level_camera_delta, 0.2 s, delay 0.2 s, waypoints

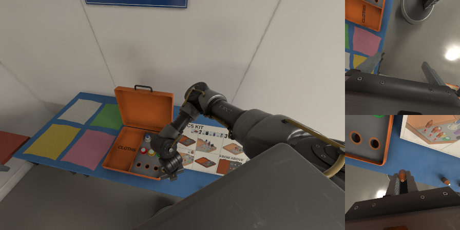R -6 711 201, 1 100 0, 95 -1 31, 21. L -441 337 54, 0 100 0, -7 0 -100, 110. Base. Head -26 49. Camera 812, 0 75 66, 100 0 0

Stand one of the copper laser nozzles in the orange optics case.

R388499551501500501494 L500501500 B500500500
